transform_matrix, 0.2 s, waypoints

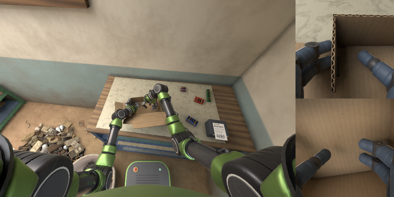R 564 -17 907, 0 0 -100, 4 -100 0, 40, tips 0 -29 145, 12 28 147, -12 28 147. L 602 125 894, 78 2 -62, 3 -100 0, 34, tips 0 28 145, 12 -24 146, -12 -22 144. Base. Head 0 56. Camera 104 -1 1718, 56 0 -83, 0 -100 0
right matrix: 0.999 0.036 -0.003 0.564 0.036 -0.999 -0.003 -0.017 -0.003 0.002 -1.000 0.907; gripper: 0.040; thumb: 0.000 -0.029 0.145; index: 0.012 0.028 0.147; middle: -0.012 0.028 0.147
left matrix: 0.624 0.030 0.781 0.602 0.017 -1.000 0.025 0.125 0.781 -0.003 -0.625 0.894; gripper: 0.034; thumb: 0.000 0.028 0.145; index: 0.012 -0.024 0.146; middle: -0.012 -0.022 0.144
base: 0.000 0.000 0.000
head: 0.000 0.979

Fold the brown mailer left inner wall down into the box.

right matrix: 0.999 0.036 0.001 0.563 0.036 -0.999 0.000 -0.016 0.001 0.000 -1.000 0.880; index: 0.012 0.028 0.146
left matrix: 0.748 0.016 0.663 0.600 0.020 -1.000 0.002 0.123 0.663 0.011 -0.748 0.926; gripper: 0.046; thumb: 0.000 0.029 0.146; index: 0.012 -0.027 0.146; middle: -0.012 -0.043 0.145
head: 0.002 0.978
